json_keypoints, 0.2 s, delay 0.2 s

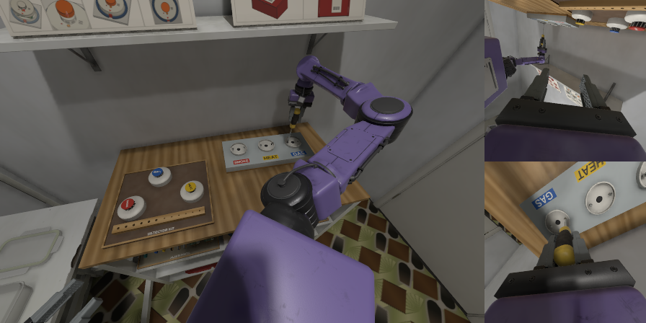R 167 -758 210, 1 -1 -100, 94 34 0, 30. L 396 81 194, 0 -100 -6, 100 0 -1, 60. Base. Head -62 49. Camera 86 -68 647, 30 -58 -75, -89 -46 0
{"right": {"points": [166.6, -756.9, 329.9, 143.9, -766.2, 209.8, 191.1, -749.3, 210.0]}, "left": {"points": [395.6, 201.3, 200.3, 436.2, 81.6, 193.4, 355.8, 81.3, 193.8]}, "base": [0.0, 0.0, 0.000], "head": [-1.091, 0.856]}

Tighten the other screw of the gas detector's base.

{"right": {"points": [169.2, -759.2, 327.7, 153.0, -746.8, 207.7, 185.9, -770.3, 207.6]}, "left": {"points": [395.6, 200.7, 200.5, 436.2, 81.1, 193.5, 355.8, 80.8, 193.9]}}
